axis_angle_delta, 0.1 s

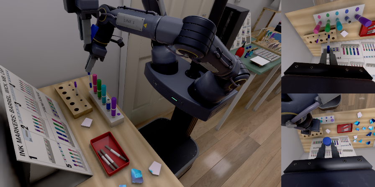R 551 -81 400, 0 0 -100, 7 100 0, 19. L 509 -175 224, 36 -14 -92, 31 95 -2, 8. Base. Camera 760 401 631, -54 -54 -65, -77 62 12

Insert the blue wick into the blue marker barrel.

right position: 0.0 0.0 0.0; rotation: -0.98 0.02 -0.20 0.1; gripper: 0.0
left position: -1.7 5.3 0.9; rotation: 0.05 -1.00 0.01 2.5; gripper: 0.0
base: 0.0 0.0 0.0
